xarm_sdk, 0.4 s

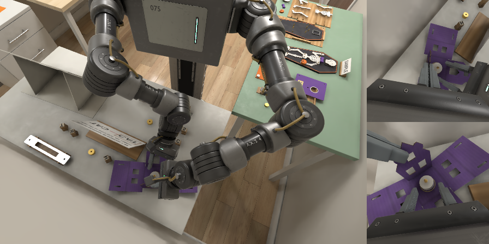R 553 40 30, 67 -11 -73, -15 -99 0, 52. L 617 61 93, 13 -54 -83, -97 -24 0, 1. Base. Camera 708 181 767, -46 -12 -88, -26 97 1
right.set_servo_cartesian([553.4, 39.6, 30.1, 179.9, -43.0, -8.7])
right.set_gripper_position(402)
left.set_servo_cartesian([617.0, 61.3, 93.2, 179.9, -34.1, -76.1])
left.set_gripper_position(10)
base.move(0.0, 0.0, 0.0)

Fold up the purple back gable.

right.set_servo_cartesian([539.1, 53.0, 69.9, 177.3, -42.9, 3.3])
right.set_gripper_position(831)
left.set_servo_cartesian([633.5, 86.4, 93.2, 179.8, -34.1, -80.1])
left.set_gripper_position(4)
